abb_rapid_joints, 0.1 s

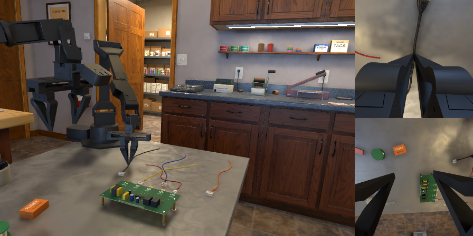R joints 62 34 42 5 103 66, 283 -12 211, -7 4 -100, 6 100 4, 66. L joints 38 2 132 4 41 142, 292 276 14, 4 -9 -100, -95 -30 -1, 3. Camera 685 -440 339, -29 94 -20, 95 30 4
T_ROB_R: MoveAbsJ [62.2,34.0,42.4,4.8,103.4,66.4], vmax, fine, tool0;
T_ROB_R: g_MoveTo 66.0;
T_ROB_L: MoveAbsJ [38.1,1.9,132.2,4.2,40.9,142.3], vmax, fine, tool0;
T_ROB_L: g_MoveTo 3.0;

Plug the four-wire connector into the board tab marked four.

T_ROB_L: MoveAbsJ [38.8,1.7,132.6,3.4,40.8,144.2], vmax, fine, tool0;
T_ROB_L: g_MoveTo 0.0;
